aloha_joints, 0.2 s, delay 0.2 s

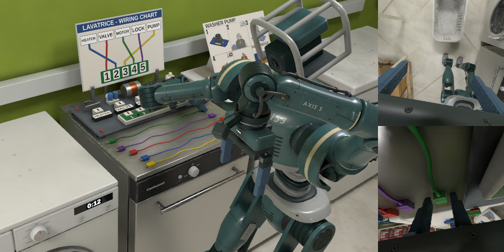R joints 67 37 123 97 -98 -40 -136, -93 -642 18, -66 -11 -74, 16 -99 0, 30. L joints -23 141 47 79 135 -107 27, 418 294 477, 0 0 -100, 0 -100 0, 110. Torso joints 433. Base. Camera 950 919 1081, -45 -72 -53, -87 49 8
[-0.397, 2.464, 0.816, 1.381, 2.355, -1.863, 0.478, 1.00, 1.167, 0.652, 2.142, 1.700, -1.707, -0.705, -2.367, 0.28, 0.433, 0.000, 0.000, 0.000]

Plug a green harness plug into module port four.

[-0.397, 2.464, 0.816, 1.382, 2.355, -1.863, 0.478, 1.00, 1.166, 0.654, 2.143, 1.700, -1.705, -0.704, -2.370, 0.00, 0.433, 0.000, 0.000, 0.000]
